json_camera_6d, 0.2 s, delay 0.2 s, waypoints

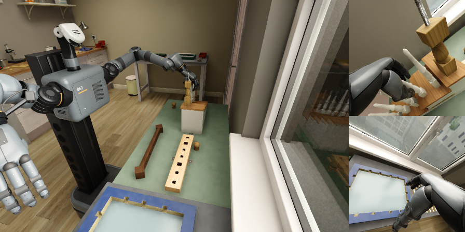R -324 145 392, 2 86 51, 71 34 -62, 96, tips 17 -13 122, 29 106 123, 6 107 125, -18 107 121. L 113 -189 1200, 6 85 52, -96 -8 25, 29, tips 17 -24 124, 26 -69 124, 6 -69 125, -13 -41 66. Base. Camera 703, -2 -86 -50
{"right": {"position": [-0.324, 0.145, 0.392], "rotation": [0.708, -0.371, 0.601, 0.706, 0.344, -0.619], "gripper": 0.096, "thumb": [0.017, -0.013, 0.122], "index": [0.029, 0.106, 0.123], "middle": [0.006, 0.107, 0.125], "ring": [-0.018, 0.107, 0.121]}, "left": {"position": [0.113, -0.189, 1.200], "rotation": [-0.256, 0.515, -0.818, -0.965, -0.081, 0.250], "gripper": 0.029, "thumb": [0.017, -0.024, 0.124], "index": [0.026, -0.069, 0.124], "middle": [0.006, -0.069, 0.125], "ring": [-0.013, -0.041, 0.066]}, "base": [0.000, 0.000, 0.000]}

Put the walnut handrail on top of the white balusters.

{"right": {"position": [-0.325, 0.096, 0.363], "rotation": [0.708, -0.370, 0.601, 0.706, 0.344, -0.619], "gripper": 0.096, "thumb": [0.017, -0.013, 0.122], "index": [0.029, 0.106, 0.124], "middle": [0.006, 0.107, 0.125], "ring": [-0.018, 0.107, 0.121]}, "left": {"position": [0.112, -0.239, 1.171], "rotation": [-0.255, 0.516, -0.818, -0.964, -0.069, 0.258], "gripper": 0.029, "thumb": [0.017, -0.024, 0.124], "index": [0.025, -0.070, 0.124], "middle": [0.006, -0.069, 0.124], "ring": [-0.013, -0.041, 0.067]}, "base": [0.000, 0.000, 0.000]}
